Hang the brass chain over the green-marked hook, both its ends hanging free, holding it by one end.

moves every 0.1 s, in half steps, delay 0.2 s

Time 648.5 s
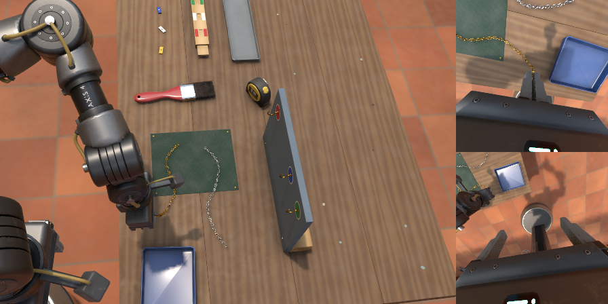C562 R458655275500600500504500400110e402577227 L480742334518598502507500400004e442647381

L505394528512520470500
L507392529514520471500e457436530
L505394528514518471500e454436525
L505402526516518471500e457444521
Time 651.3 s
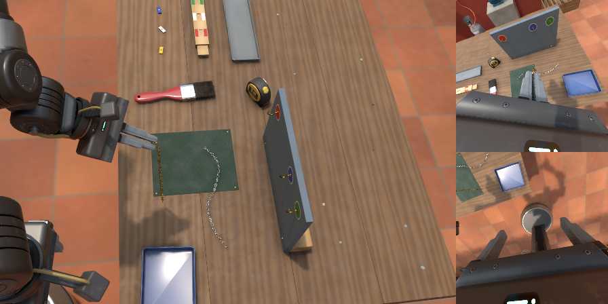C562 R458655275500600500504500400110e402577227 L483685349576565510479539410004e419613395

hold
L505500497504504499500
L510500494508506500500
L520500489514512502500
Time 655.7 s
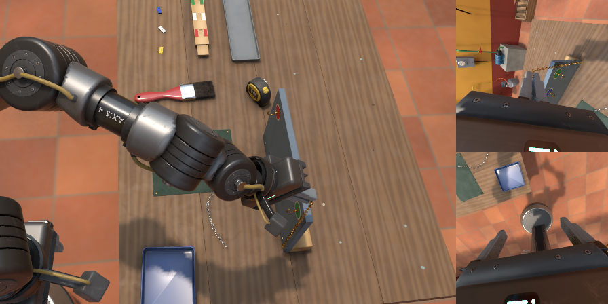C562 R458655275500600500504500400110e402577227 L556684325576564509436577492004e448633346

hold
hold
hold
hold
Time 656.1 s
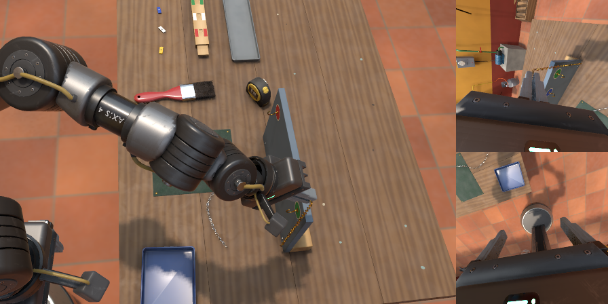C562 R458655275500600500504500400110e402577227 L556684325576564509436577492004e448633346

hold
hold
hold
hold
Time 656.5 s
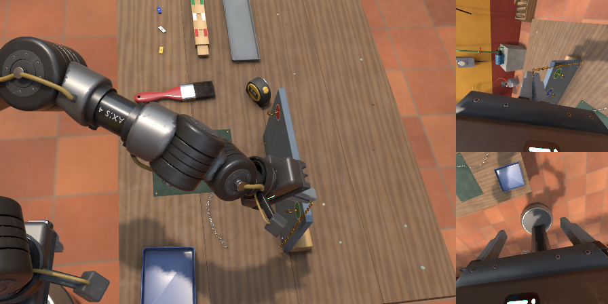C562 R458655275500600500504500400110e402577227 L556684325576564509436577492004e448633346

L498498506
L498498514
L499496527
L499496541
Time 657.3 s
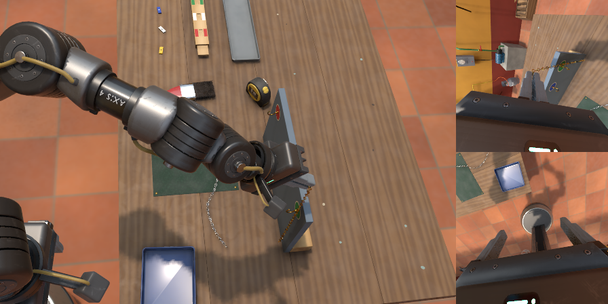C562 R458655275500600500504500400110e402577227 L555683333576564509436577492004e447632353

L471536575e479500577
L463544567e480504573
L458552555
L456560546
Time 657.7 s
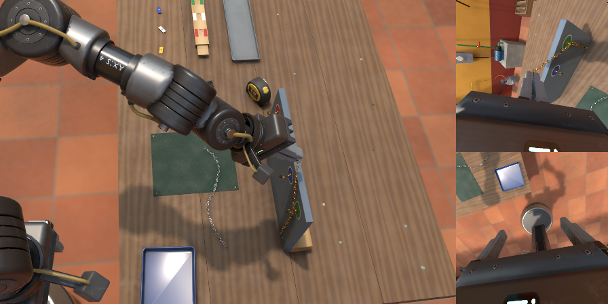C562 R458655275500600500504500400110e402577227 L551689349576564509436577492004e443633369

L459570536
L462576525
L467582514e494550538
L474582503e501556525
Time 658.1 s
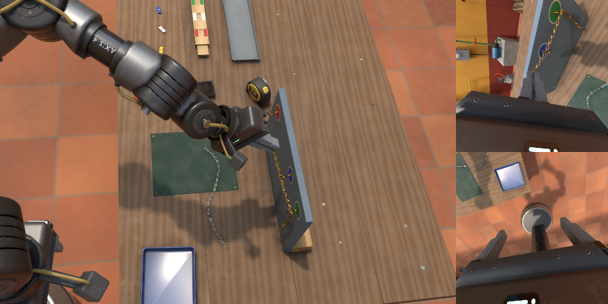C562 R457655275500600500504500400110e402577227 L543701360576564509437577492004e439637383

L485584496e508554508
L497586489e517552490
L507584481
L512582470
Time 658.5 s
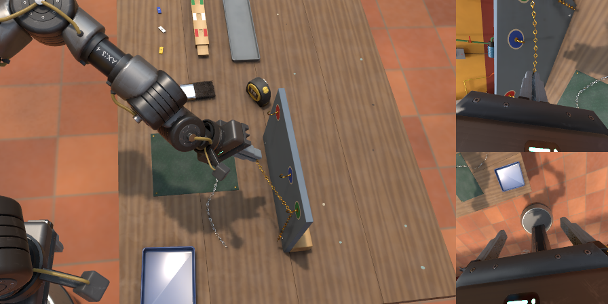C562 R457655275500600500504500400110e402577227 L537721361576564509436577492004e439650388

L515576459
L520566449
L525556447
L526544449
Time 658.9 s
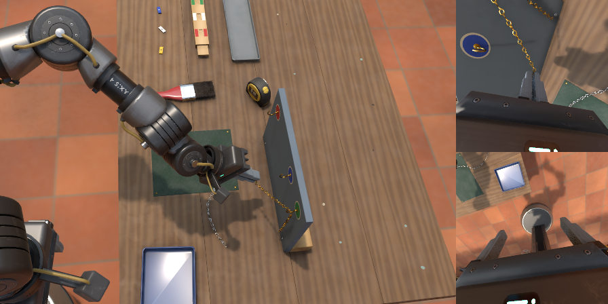C562 R458655275500600500504500400110e402577227 L540738354576564509436577492004e445662380

L525534455e520528441
L521522460
L516510473
L509504484
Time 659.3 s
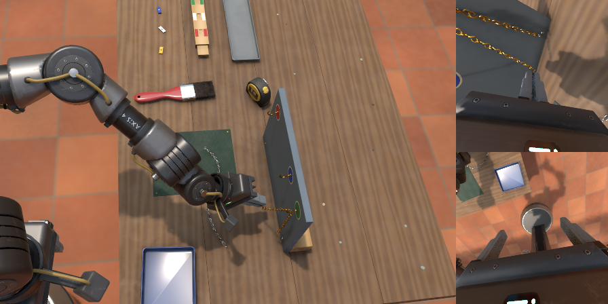C562 R458655275500600500504500400110e402578227 L545746345576564509436577492004e448668370

hold
L501502498
hold
hold
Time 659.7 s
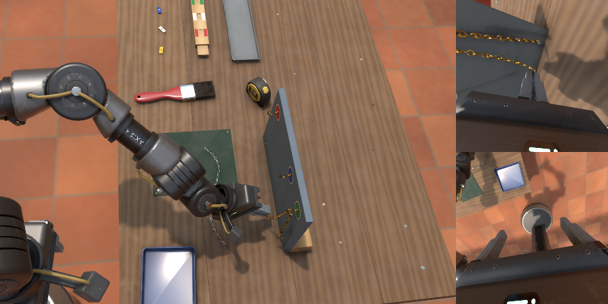C562 R458655275500600500504500400110e401578228 L547748341576564509436577492004e450670365

hold
hold
hold
hold
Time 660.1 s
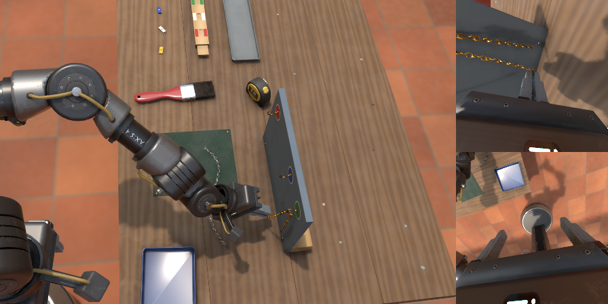C562 R458655275500600500504500400110e401578228 L547748341576564509436577492004e450670365

hold
hold
hold
hold
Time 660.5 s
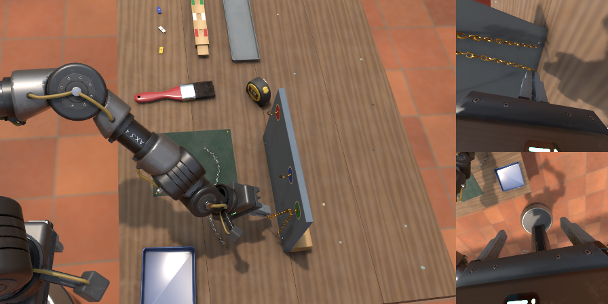C562 R458655275500600500504500400110e401578228 L547748341576564509436577492004e450670365

hold
hold
hold
hold
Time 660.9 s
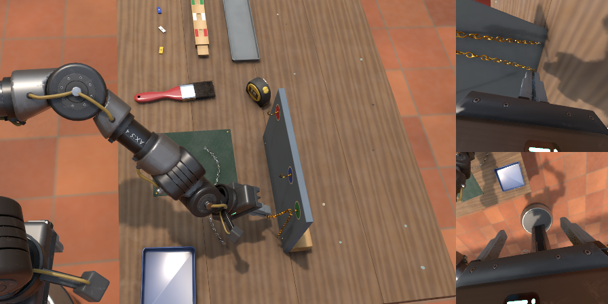C562 R458655275500600500504500400110e401578228 L547748341576564509436577492004e450670365

hold
hold
hold
hold
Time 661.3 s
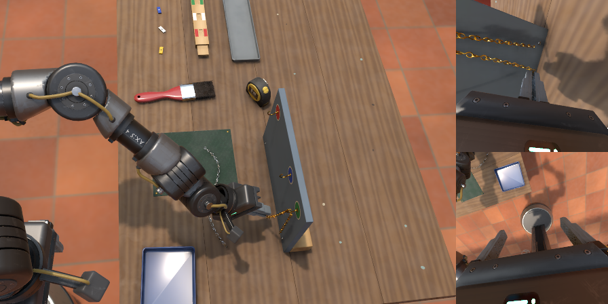C562 R458655275500600500504500400110e401578228 L547748341576564509436577492004e450670365

hold
hold
hold
hold
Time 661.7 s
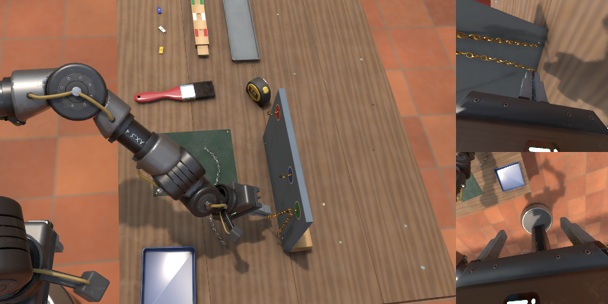C562 R458655275500600500504500400110e401578228 L547748341576564509436577492004e450670365

hold
L500498500500500500526
hold
hold
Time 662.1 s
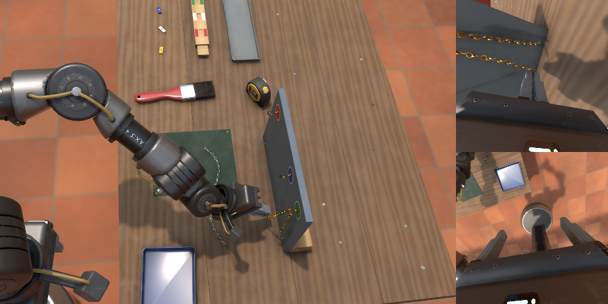C562 R458655275500600500504500400110e401578228 L547748341576564509436577492004e450670365

hold
hold
L494498500
L484492500
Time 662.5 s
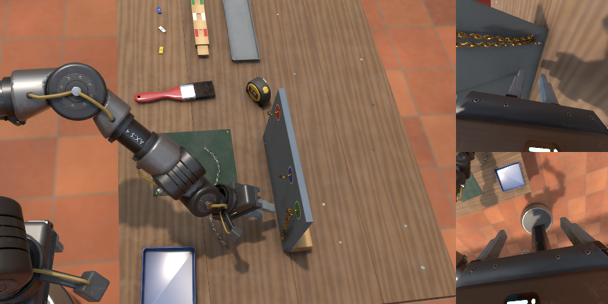C562 R458655275500600500504500400110e401578228 L547748341576564509436577492030e450670365

L465482501
L443468503
L426454505
L419444501e479442552
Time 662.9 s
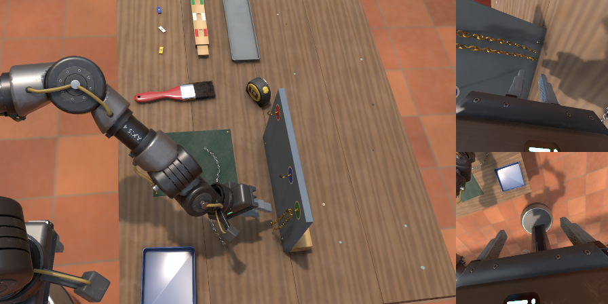C562 R458655275500600500504500400110e402578228 L544746341576564509436577492030e449668368

L420438497
L431440496
L449452497
L468468497
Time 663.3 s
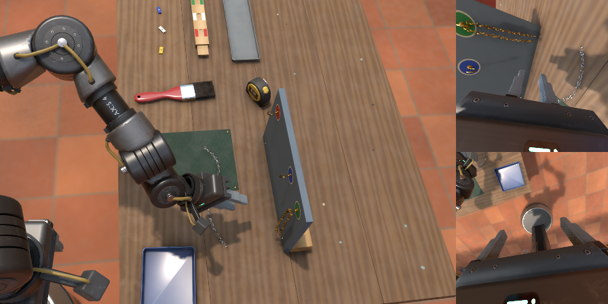C562 R457655275500600500504500400110e402578228 L528735341576564509437577492030e444657380

L484486498
L494494500
hold
hold
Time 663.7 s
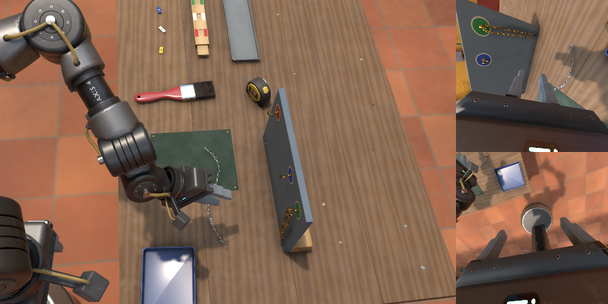C562 R457655275500600500504500400110e401578228 L520728340576564509437577492030e442651383

hold
hold
hold
hold
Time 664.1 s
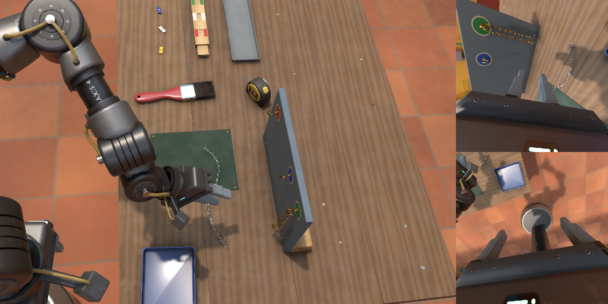C562 R458655275500600500504500400110e401578228 L520728340576564509436577492030e442651384

hold
hold
hold
hold
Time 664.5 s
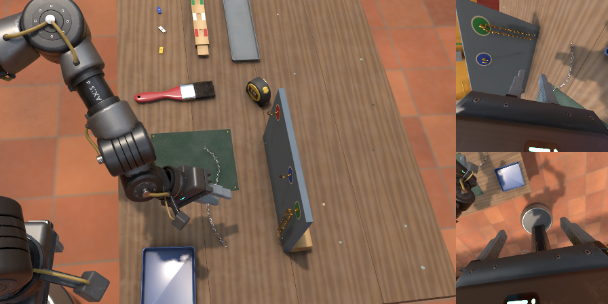C562 R458655275500600500504500400110e401578228 L520728340576564509436577492030e442651384

hold
hold
hold
hold
